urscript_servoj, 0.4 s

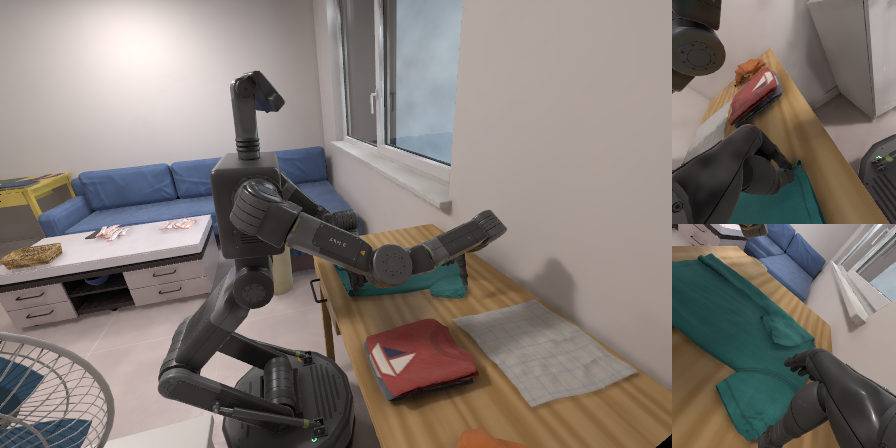R joints 62 18 -32 50 73 -90 -75, 592 -159 822, 0 0 -100, 1 100 0, 96, tips 15 -11 123, 21 106 124, 4 106 126, -12 105 122, -27 99 105. L joints 43 14 -71 116 44 -74 0, 278 -107 789, 0 0 -100, -11 99 0, 0, tips 15 -39 125, 17 -53 126, 6 -45 63, -10 -43 56, -22 -42 51. Torso joints 258. Base. Camera 89 -903 1362, 16 91 -39, 98 -21 -7
servoj([1.0859, 0.3082, -0.5653, 0.8803, 1.2678, -1.5793, -1.3006]) # right
rq_move(0) # right
set_thumb([0.015, -0.011, 0.123]) # right
set_index([0.021, 0.106, 0.124]) # right
set_middle([0.004, 0.106, 0.126]) # right
set_ring([-0.012, 0.105, 0.122]) # right
set_little([-0.027, 0.099, 0.105]) # right
servoj([0.7483, 0.2420, -1.2315, 2.0278, 0.7700, -1.2985, 0.0075]) # left
rq_move(255) # left
set_thumb([0.015, -0.039, 0.125]) # left
set_index([0.017, -0.053, 0.126]) # left
set_middle([0.006, -0.045, 0.063]) # left
set_ring([-0.010, -0.043, 0.056]) # left
set_little([-0.022, -0.042, 0.051]) # left
set_torso([0.258])
set_base([0.000, 0.000, 0.0000])

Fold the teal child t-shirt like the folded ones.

servoj([1.0831, 0.3205, -0.5610, 0.8682, 1.2744, -1.5867, -1.3295]) # right
rq_move(77) # right
set_thumb([0.015, 0.009, 0.125]) # right
set_index([0.021, 0.090, 0.126]) # right
set_middle([0.004, 0.086, 0.125]) # right
set_ring([-0.012, 0.086, 0.122]) # right
set_little([-0.028, 0.078, 0.109]) # right
rq_move(254) # left
set_thumb([0.019, -0.073, 0.108]) # left
set_index([0.023, -0.018, 0.108]) # left
set_little([-0.021, -0.042, 0.051]) # left
